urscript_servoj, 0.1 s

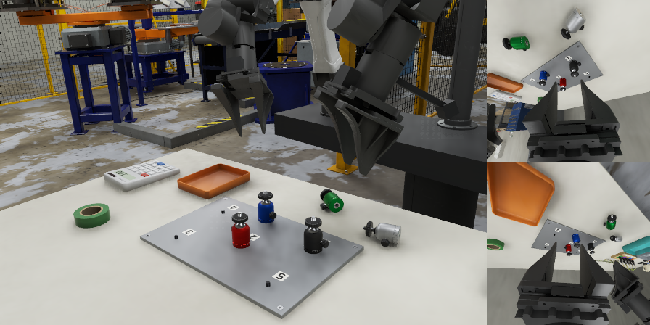R joints 14 22 91 41 71 -17, 472 -155 128, 32 42 -85, -61 78 16, 44. L joints 24 25 86 39 90 1, 483 108 130, 45 -20 -87, 40 92 0, 44. Camera 973 473 354, -57 -75 -34, -78 62 -5
servoj([0.2388, 0.3916, 1.5850, 0.7206, 1.2341, -0.3033]) # right
rq_move(105) # right
servoj([0.4266, 0.4390, 1.5085, 0.6797, 1.5761, 0.0126]) # left
rq_move(106) # left

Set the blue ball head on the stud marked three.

servoj([0.2878, 0.4859, 1.5165, 0.6293, 1.1565, -0.3828]) # right
servoj([0.4234, 0.4390, 1.5014, 0.6866, 1.5671, 0.0063]) # left
